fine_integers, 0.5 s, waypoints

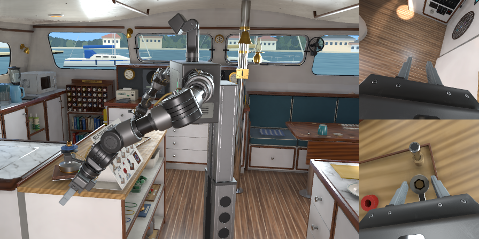R 333 -819 54, 43 -26 -87, -51 -86 0, 60. L 591 499 192, 63 -11 -77, -17 -99 0, 37. Camera 404 1560 707, -18 -96 -23, -98 18 1
33289,-81944,5430,28051,-7709,7526,5993,59139,49888,19160,28885,-2481,10533,3701

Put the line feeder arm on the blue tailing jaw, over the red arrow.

33298,-81952,5313,28055,-7703,7522,3193,59157,49862,19155,28892,-2463,10532,3701
